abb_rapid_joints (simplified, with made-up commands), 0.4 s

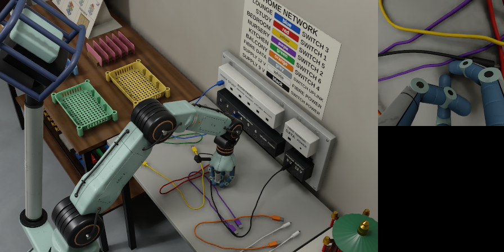R joints -2 30 87 -8 63 -25, 487 -8 17, -20 -12 -97, 83 51 -23, 24, tips 0 28 102, 18 11 146, -6 10 145. Torso joints 114. Base. Camera -269 -919 1465, 40 59 -70, 83 -56 1
MoveAbsJ [-2.3,29.8,87.2,-7.8,62.7,-24.8], v10, fine, tool0;
g_MoveTo 24.5;
Set_thumb [0.0,28.2,102.4];
Set_index [17.8,10.8,146.3];
Set_middle [-5.7,10.3,145.1];
Set_torso [113.9];
Set_base [0.0,0.0,0.0];

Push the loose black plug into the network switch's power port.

MoveAbsJ [-2.3,29.6,87.1,-7.8,63.1,-24.9], v10, fine, tool0;
g_MoveTo 30.4;
Set_thumb [0.0,28.1,102.4];
Set_index [18.0,10.8,146.5];
Set_middle [-17.3,10.7,146.2];
Set_base [0.2,0.0,0.0];
